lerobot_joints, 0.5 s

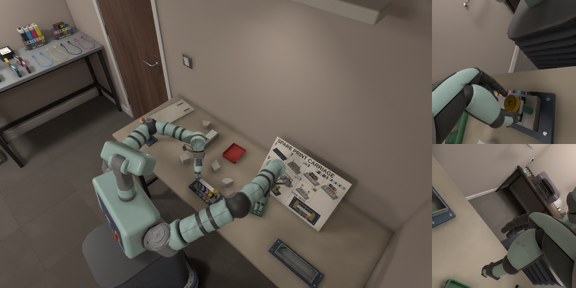R joints 119 50 -127 61 -98 139 -53, 522 -309 180, 0 1 -100, -96 -30 0, 63, tips 13 2 105, 18 77 106, 3 77 105. L joints 81 51 -65 101 -88 86 93, 421 60 103, 0 1 -100, 55 83 1, 21, tips 12 -16 104, 13 -62 105, 6 -36 62. Torso joints 226. Base. Camera -20 -687 1314, 40 53 -74, 79 -61 -1
{"right_j1.pos": 119.0, "right_j2.pos": 49.7, "right_j3.pos": -127.2, "right_j4.pos": 61.1, "right_j5.pos": -98.1, "right_j6.pos": 139.4, "right_j7.pos": -53.2, "right_grip.pos": 78, "right_thumb_x.pos": 12.5, "right_thumb_y.pos": 1.6, "right_thumb_z.pos": 104.7, "right_index_x.pos": 18.0, "right_index_y.pos": 77.1, "right_index_z.pos": 105.5, "right_middle_x.pos": 3.3, "right_middle_y.pos": 77.2, "right_middle_z.pos": 105.2, "left_j1.pos": 80.6, "left_j2.pos": 50.6, "left_j3.pos": -65.0, "left_j4.pos": 101.0, "left_j5.pos": -88.5, "left_j6.pos": 86.4, "left_j7.pos": 93.2, "left_grip.pos": 26, "left_thumb_x.pos": 12.4, "left_thumb_y.pos": -16.0, "left_thumb_z.pos": 104.4, "left_index_x.pos": 12.5, "left_index_y.pos": -62.3, "left_index_z.pos": 105.3, "left_middle_x.pos": 5.5, "left_middle_y.pos": -36.2, "left_middle_z.pos": 62.0, "t1.pos": 226.3, "forward.pos": 0.0, "left.pos": 0.0, "turn_left.pos": 0.0}

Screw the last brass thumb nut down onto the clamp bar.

{"right_j1.pos": 118.9, "right_j2.pos": 49.5, "right_j3.pos": -127.2, "right_j4.pos": 60.8, "right_j5.pos": -98.1, "right_j6.pos": 139.5, "right_j7.pos": -53.4, "right_grip.pos": 78, "right_thumb_x.pos": 12.5, "right_thumb_y.pos": 1.0, "right_thumb_z.pos": 104.7, "right_index_x.pos": 18.0, "right_index_y.pos": 76.8, "right_index_z.pos": 105.5, "right_middle_x.pos": 3.2, "right_middle_y.pos": 77.0, "right_middle_z.pos": 105.2, "left_j1.pos": 74.2, "left_j2.pos": 57.6, "left_j3.pos": -61.0, "left_j4.pos": 115.4, "left_j5.pos": -102.5, "left_j6.pos": 67.4, "left_j7.pos": 141.5, "left_grip.pos": 25, "left_thumb_x.pos": 12.5, "left_thumb_y.pos": -16.1, "left_thumb_z.pos": 104.5, "left_index_x.pos": 12.6, "left_index_y.pos": -61.9, "left_index_z.pos": 105.3, "left_middle_x.pos": 5.5, "left_middle_y.pos": -36.1, "left_middle_z.pos": 61.3, "t1.pos": 226.3, "forward.pos": 0.1, "left.pos": 0.1, "turn_left.pos": 0.0}
